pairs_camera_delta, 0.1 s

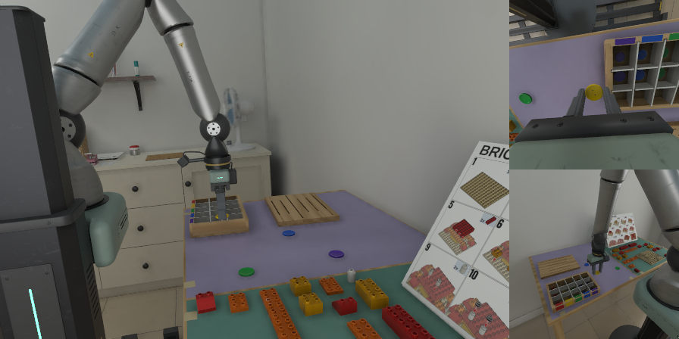R -86 113 913, 6 98 20, -15 -19 97, 34. Base. Camera 369, -6 -98 -21

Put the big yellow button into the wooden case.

position x=+1 y=-11 z=+51 rotation rx=+0.2 ry=+0.0 rz=-0.1 grip=-4 | base forward=+0 left=+0 turn_left=+0.0
